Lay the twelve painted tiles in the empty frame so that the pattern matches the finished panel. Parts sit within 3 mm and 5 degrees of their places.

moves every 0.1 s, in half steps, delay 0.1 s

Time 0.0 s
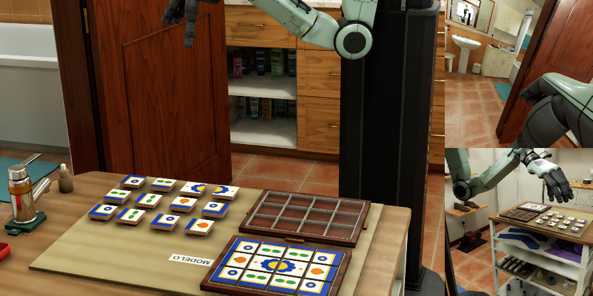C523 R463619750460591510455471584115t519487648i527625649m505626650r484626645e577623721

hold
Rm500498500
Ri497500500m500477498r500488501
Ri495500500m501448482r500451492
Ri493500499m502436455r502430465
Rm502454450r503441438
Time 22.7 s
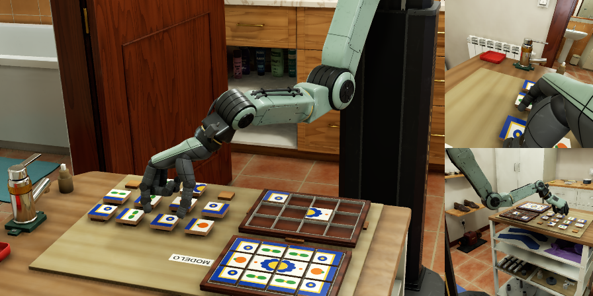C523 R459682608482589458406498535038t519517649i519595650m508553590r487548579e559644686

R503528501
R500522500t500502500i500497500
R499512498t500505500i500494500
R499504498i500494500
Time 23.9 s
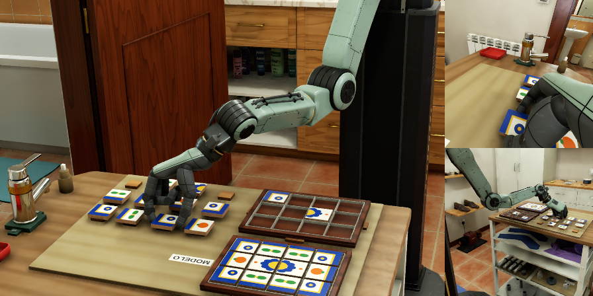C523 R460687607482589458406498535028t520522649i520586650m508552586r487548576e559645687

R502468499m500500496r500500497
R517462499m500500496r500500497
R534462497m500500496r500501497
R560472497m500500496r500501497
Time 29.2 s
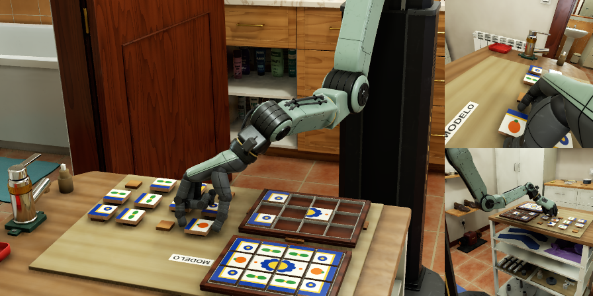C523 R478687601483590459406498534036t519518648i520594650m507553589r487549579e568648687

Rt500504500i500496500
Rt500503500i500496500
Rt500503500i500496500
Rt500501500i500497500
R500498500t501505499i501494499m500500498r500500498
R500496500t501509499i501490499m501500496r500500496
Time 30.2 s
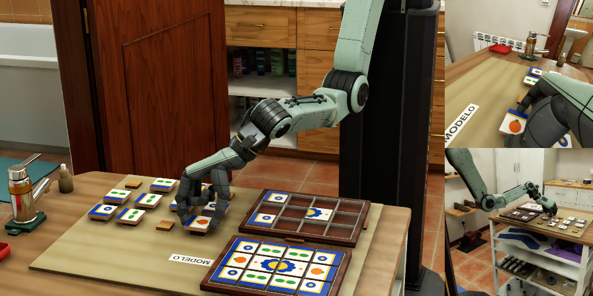C523 R478685601483589459406498534028t520524649i520588650m508553585r487549575e568647687

R544466519501500502500m500500496r500501497
R569480530m500500496r500501497
R587494537499500503500
R598508541499500503500m500501497r500501497
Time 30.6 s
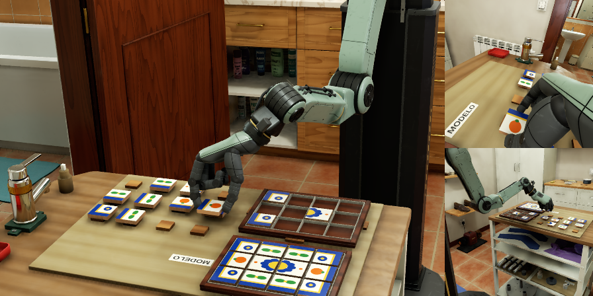C523 R488678605482589459406497534028t520524648i519588650m508553579r487550571e573650692

R598518541501500502500
R593524539503500501500
R577524533r500501498
R555518523500500500500
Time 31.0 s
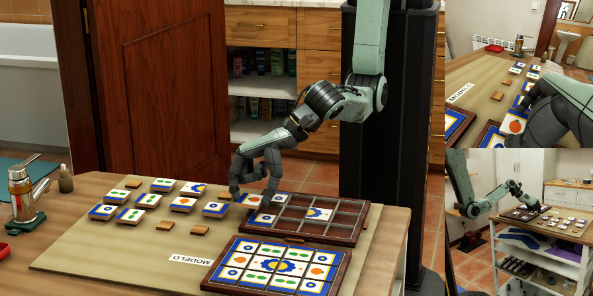C523 R509680614480589459406495535028t520524648i519588650m508554576r487551569e585655706

R530512513
R511506504
R503502501
hold
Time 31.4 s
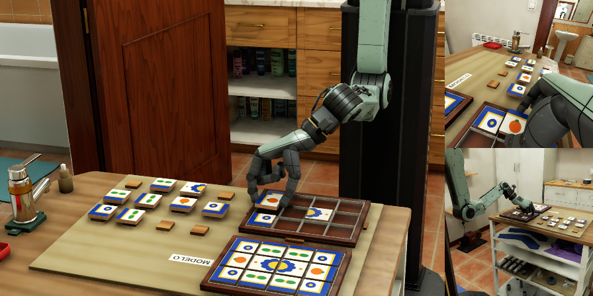C523 R516683617480589459406495535028t520524648i519588650m508554576r487552567e588656712

hold
R500504500502498499500
R497510499503496501500
R497510499
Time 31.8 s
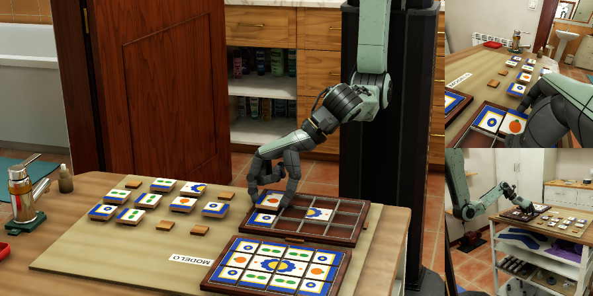C523 R517684617480589460406495534028t520524648i519588650m508554576r487552567e588656712

R500508500t500508499i501492499
Rt500503500i500497500
R501502502t500499500i500501500
hold
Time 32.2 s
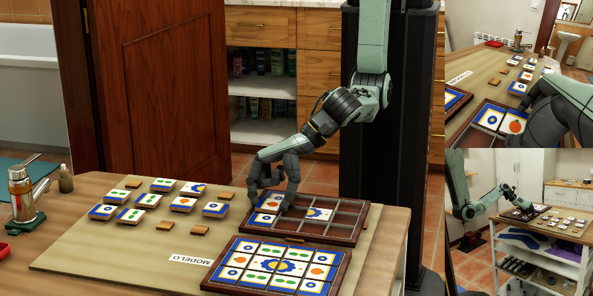C523 R516685617480589460406494533029t519523649i519588650m508554576r487552567e588656712

R500500500t500499500i500501500
Ri500501500
Rt500497500i500503500
Rt500495500i500506500m500499504r500499504
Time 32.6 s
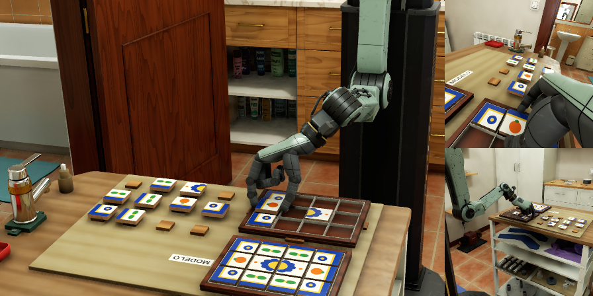C523 R516686617480589460406494533031t519521649i519589650m508554576r487552567e589656712

Rt500496500i500505500m500500507r500498506
Rt500498500i500502500m500500507r500499506
R500498500m500500507r500499507
R500490500m500499506r500499506
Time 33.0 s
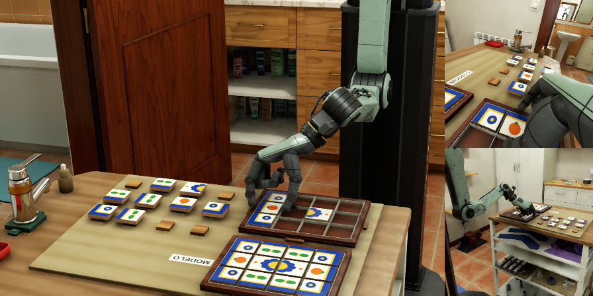C523 R516686617480589460406494533038t519517649i519595650m508553583r487550572e589656712

R500480500m500499505r500499505
R493474503504500498500
R478468510509500496500
R457470522516500492500r500500501
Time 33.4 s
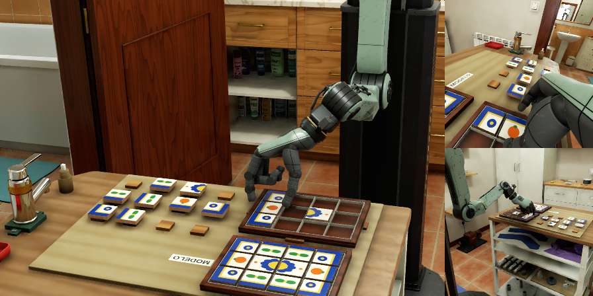C523 R516682618481590461406494533037t519517649i519594650m508552589r487549579e588656711

R430480535526502490500
R411488546534502487500
R400494551539502484500
R396498552541502483500
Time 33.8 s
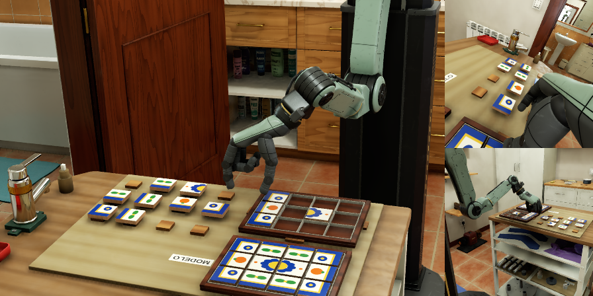C523 R502677626488597478406495532037t519517649i519594650m508552589r487549580e581654702

R395500553542502485500
R395502553542502485500
R396508552540502486500
R402512550538502487500
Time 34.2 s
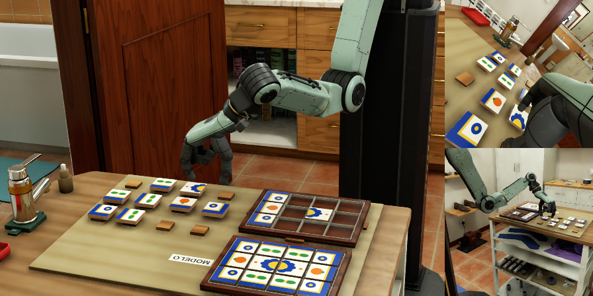C523 R479678638500600509405498532037t519517649i519594650m508552589r487549580e564647689

R415516544534502489500
R425516539529500491500
R442516531523500494500
R459512521516500497500
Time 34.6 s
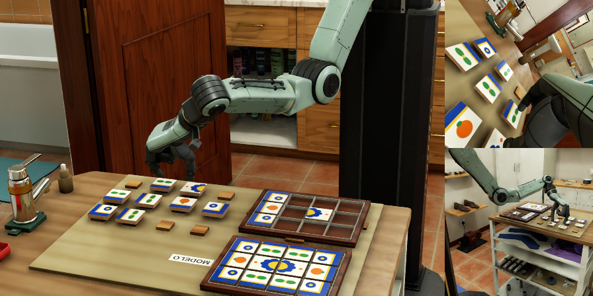C523 R460680650511593534406499533037t519517649i519594650m508552589r487549580e547637681

R478506510508500498500
R493502503
hold
hold
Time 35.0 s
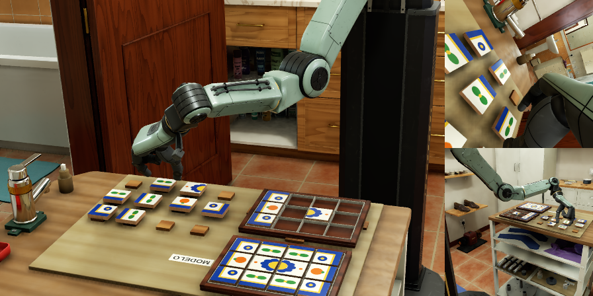C523 R454682653514590541406499533037t519517649i519594650m508552589r487549580e542633678

hold
hold
R500514496
R501526493501498502500
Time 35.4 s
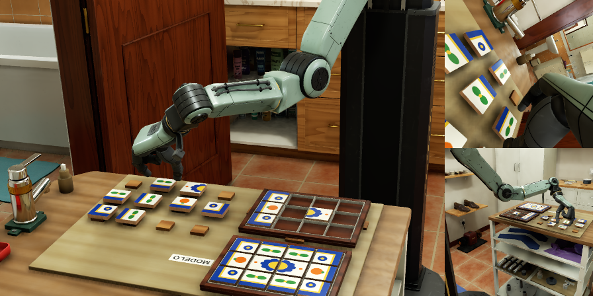C523 R454682653513590541406499533037t519517649i519594650m508552589r487549580e542633679

R501526497
R502520504t500502500i500498500
R502512504t500505500i500495500
R501504502i500494500
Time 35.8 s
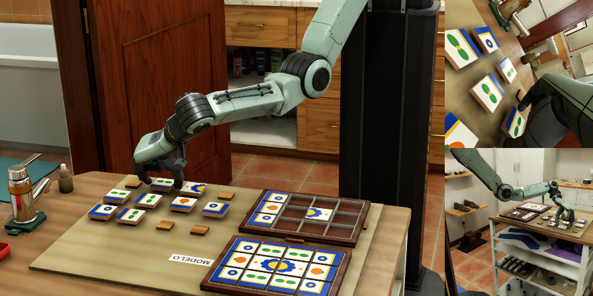C523 R454688653512590542405498532036t519518649i519593650m508552589r487549580e543633679

Rt500504500i500494500
Rt500504500
Rt500499500i500499500
Rt501503499i501495499r500500499
Rt501507499i501491499m500500497r500500496
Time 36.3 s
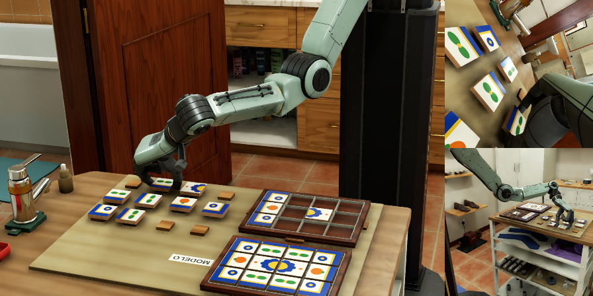C523 R454688653512590542405498532030t519522649i519589650m508552589r487549580e543633679

R501496502t501510498i502489498m500500496
R500492500t500510499r500500496
R500480500t500511499i501490498m500500496r500500497
R502468499m500500496r500500497
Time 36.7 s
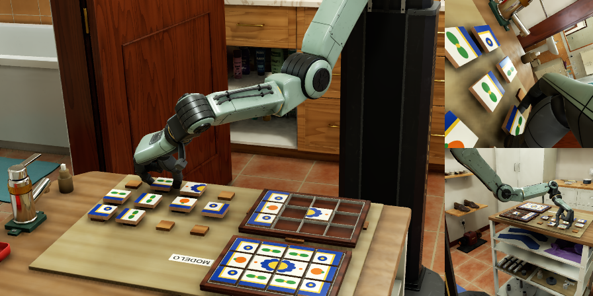C523 R454687653512590541405498533028t520522648i520586650m508552586r487549576e543634679

R509462496500492500500m500500496r500500497
R523462492500480500500t501511498m500500496r500501497
R540472486500466500500
R553484482500454500500m500500496r500501497
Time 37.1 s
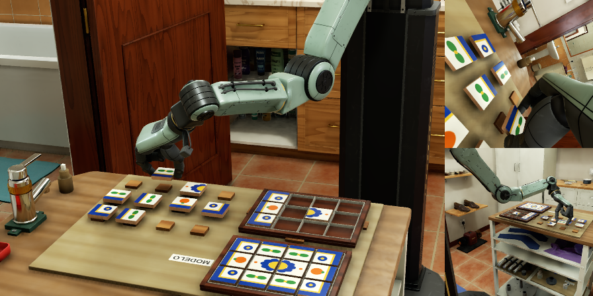C523 R457679652509590542403498525028t519522649i520586650m508552581r487549572e546636680

R561492480500446500500
R566498481500442500500
R568500480500440500500m500502499r500501498
R568500480500440500500
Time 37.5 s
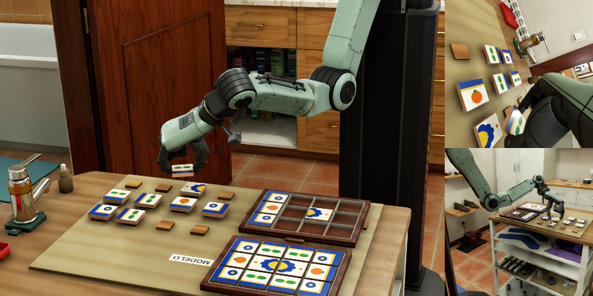C523 R469677647491590542401497486028t520522648i520586650m508552577r487550569e562647691

R568502480500440500500
R566502481500440500500
R566502481499438498500
R566502481499438498500
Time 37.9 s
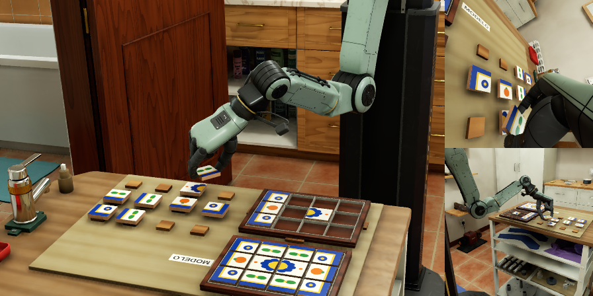C523 R483677643472590534418497443029t520522648i519586650m508554576r487551567e576653704

R566502481499440498500
R565502483499440498500
R563502484499440498500
R562502482499440498500
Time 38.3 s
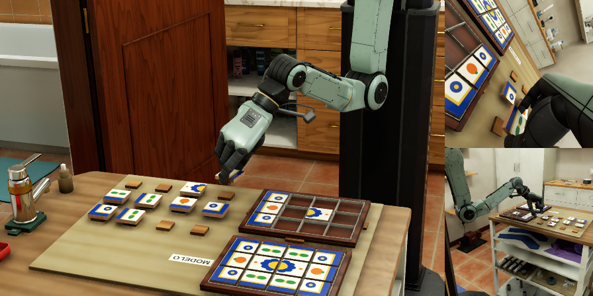C523 R497677638460590518453497412029t520522648i519586650m508554576r487551567e586656714

R562502482501440497500
R562502482501440497500
R562504482498438496500
R560502483498438496500
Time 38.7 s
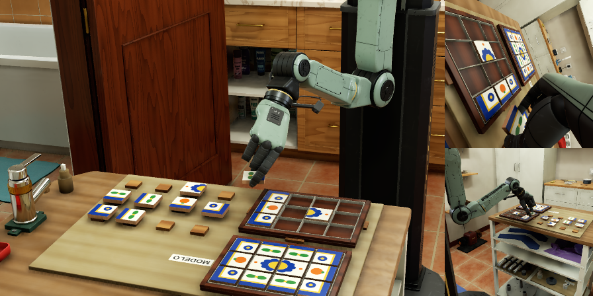C523 R511677634456590499498498400029t520522648i519586650m508554576r487551567e591656720

R559502484501440497500
R558502482501440497500
R557504480501438497500
R557504480501438497500
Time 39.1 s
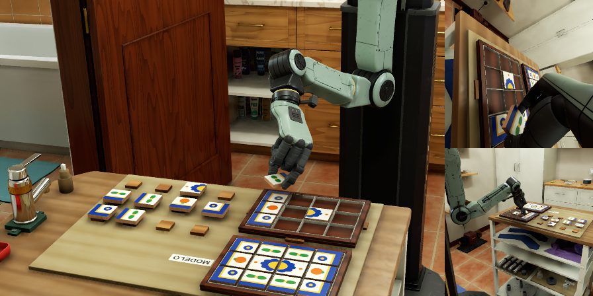C523 R525677629461590479543498410029t520522648i519586650m508554576r487551567e590656719

R558510482500438496500
R555516481500440496500
R553522480501442497500
R547522483501448497500
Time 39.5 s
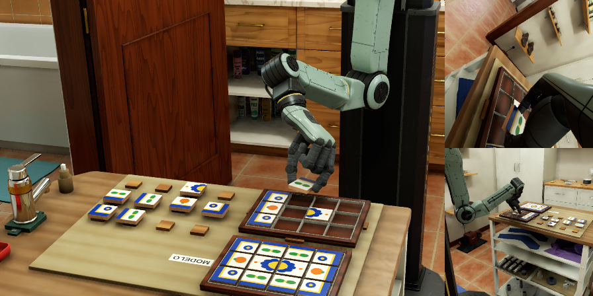C523 R540679624477590462582498443029t520522648i519586650m508554576r487551567e584656713

R536520488501460497500
R523514492501474497500
R512508497501488497500
hold
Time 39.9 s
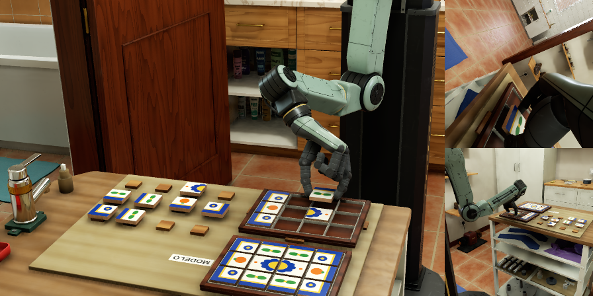C523 R547683622487590458594498466029t520522648i519586650m508554576r487551567e582655710

hold
hold
R499508498501500502500
R497516499
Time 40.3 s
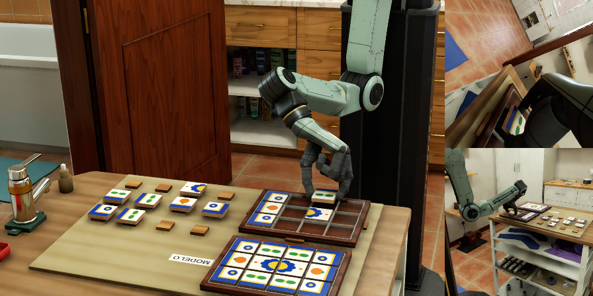C523 R548684621488590458595498467029t520522648i519586650m508554576r487551567e581655710

R500514500
R500510500t501508499i501492499r500501500
R500506500t500503500i500497500r500501500
R500504500t500499500i500501500r500499500
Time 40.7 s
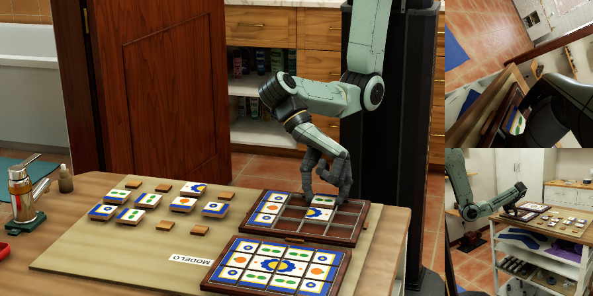C523 R548686621488590458595498467030t520522648i519587650m508554576r487552567e582655710

Rr500499500
Rt500499500i500501500
Rt500499500
Rt500497500i500503500
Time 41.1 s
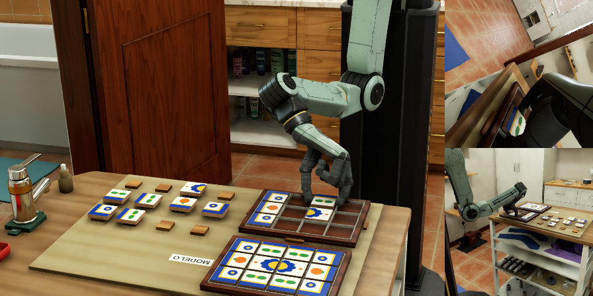C523 R548686621488590458594498467032t519520649i519588650m508554576r487551567e582655710

Rt500495500i500506500m500499504r500499504
Rt500496500m500500507r500499506
Rt500499500m500500507r500497508
R500498500m500500507r500499507
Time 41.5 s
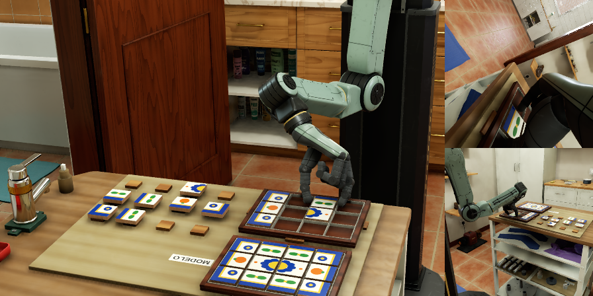C523 R548686621488590458595498467039t519516649i519594650m508554582r487550572e582655710

R500496500m500499506r500499506
R500490500t500501500
R500478500m500499503r500500502
R491468500500504500500
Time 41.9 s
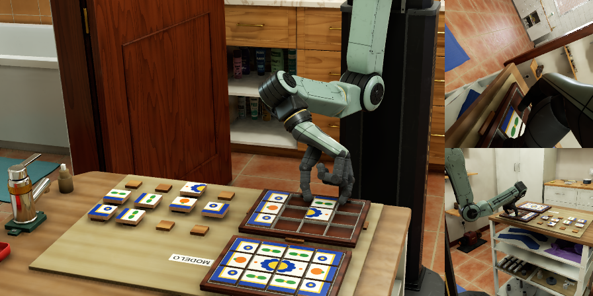C523 R548685621488590458595498467037t519517649i519594650m508553588r487548579e582655710

R475464498500510500500
R452472496500520500500
R425482495498532501500
R404490493498542501500
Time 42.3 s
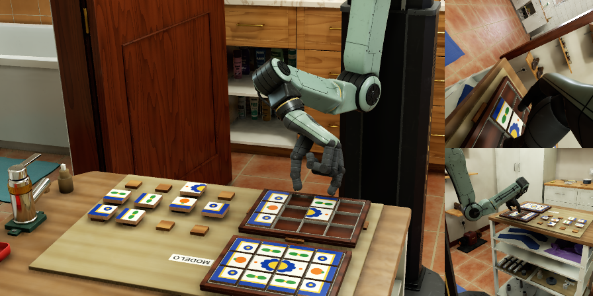C523 R540678621483590460590498457037t519517649i519594650m508552590r487548579e579655708

R394496494499548503500
R389498494499548503500
R388498492499548503500
R388500490499550503500
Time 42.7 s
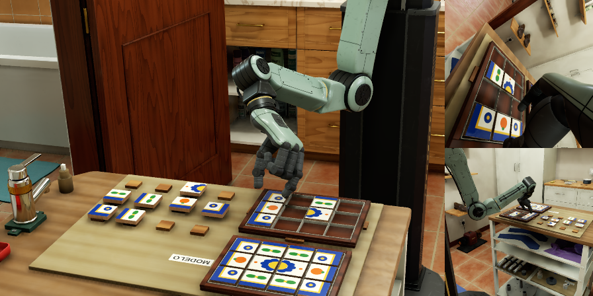C523 R516677619470590468570498428037t519517649i519594650m508552590r487548579e573653706

R386500491499550503500
R387500493499550503500
R387500493500550504500
R388500490500550504500
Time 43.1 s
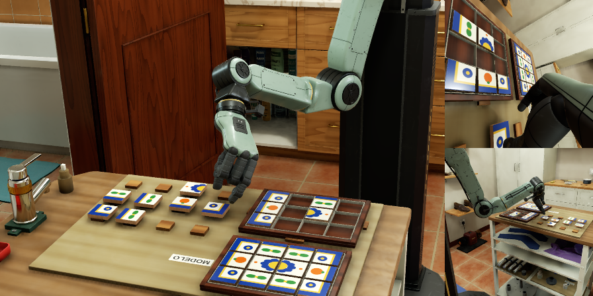C523 R490677618460590481538498408037t519517649i519594650m508552590r487548579e565651702

R385500489500548504500
R385502489500548504500
R386508491499550503500
R390512491499548503500
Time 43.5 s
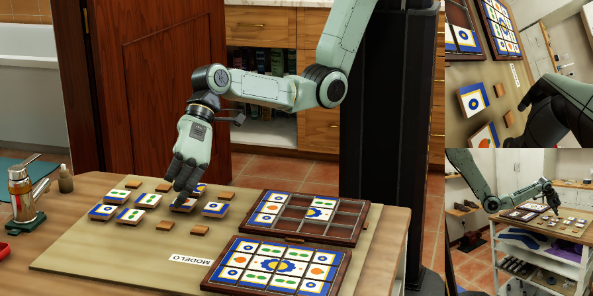C523 R461678616455589500497498400037t519517649i519594650m508552590r487548579e552644694

R395514491500544504500
R413514492500536504500
R439512493500526504500
R467508495500516504500
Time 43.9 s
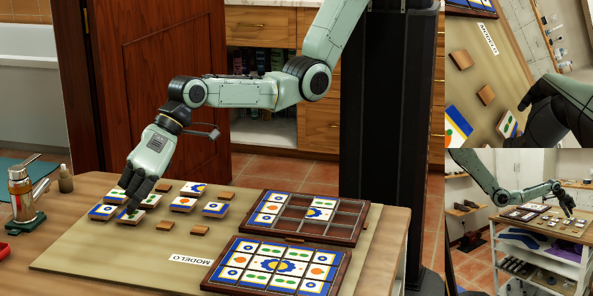C523 R443681615456589511472498404037t519517649i519594650m508552590r487548579e544638688

hold
R500500500501500502500
R502500499
hold
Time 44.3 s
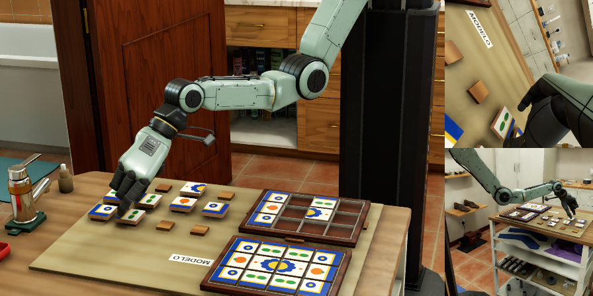C523 R440681615455588514467498406037t519517649i519594650m508552590r487548579e542636686

hold
R504516498
R506532499499500498500
R503532501
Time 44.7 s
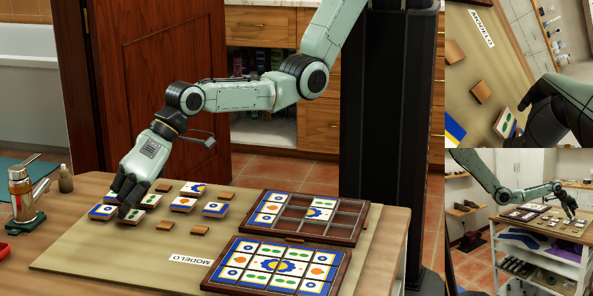C523 R441684614455588514467498405037t519517649i519594650m508552590r487548579e542636686

R498522501t500502500i500498500
R496510502t500505500i500495500
R498502501i500495500
Rt500504500i500495500
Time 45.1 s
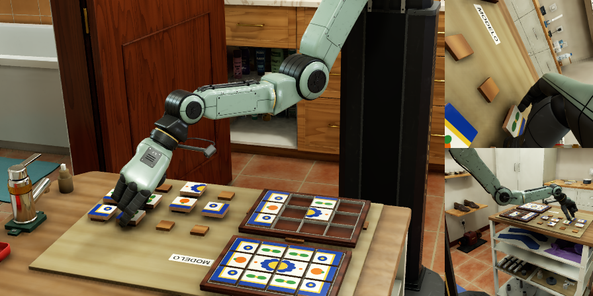C523 R440688615456589513467498406031t519521649i519590650m508552590r487548579e542636686

R500500500t500504500i500496500
hold
Rt500502500i500496500
Rt501506499i501492499m500500497r500500497
R500498500t501509499i502489498m500499496r500500496
R500492500
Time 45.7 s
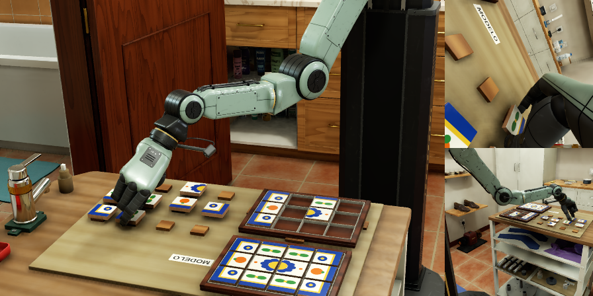C523 R440688615456589513467498406028t519523649i519588650m508552588r487548578e542636686

R500480500t500512498i501489498m500500496r500500497
R504468498t501512498m500500496r500500497
R518462496500492500500m500500496r500500497
R539462493500482500500m500500496r500501497
